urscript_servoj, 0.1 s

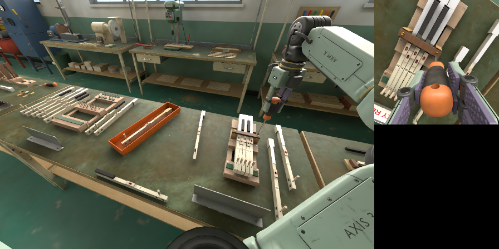R joints 54 117 -84 73 -65 103 -7, 773 -127 240, 1 0 -100, 51 -86 1, 31. Torso joints 602. Base. Camera 235 29 540, 71 26 -66, 34 -94 0
servoj([0.9441, 2.0493, -1.4598, 1.2792, -1.1390, 1.7939, -0.1284])
rq_move(188)
set_torso([0.602])
set_base([0.000, 0.000, 0.0000])

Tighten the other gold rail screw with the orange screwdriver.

servoj([0.9358, 2.0627, -1.4846, 1.2675, -1.1167, 1.7864, 0.4025])
rq_move(210)
